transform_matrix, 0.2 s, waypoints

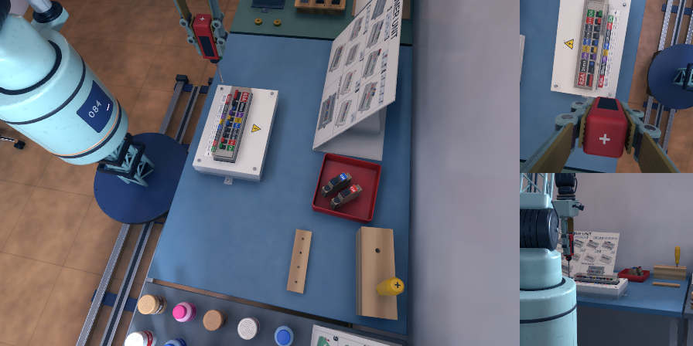R 534 109 235, 2 -2 -100, -100 -2 -2, 41. Camera 838 -455 794, -17 38 -91, 97 20 -10
matrix: 0.016 -1.000 0.023 0.534 -1.000 -0.016 -0.019 0.109 0.020 -0.023 -1.000 0.235; gripper: 0.041

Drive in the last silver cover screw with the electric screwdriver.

matrix: -0.007 -1.000 0.020 0.625 -1.000 0.006 -0.022 0.118 0.022 -0.020 -1.000 0.241; gripper: 0.032
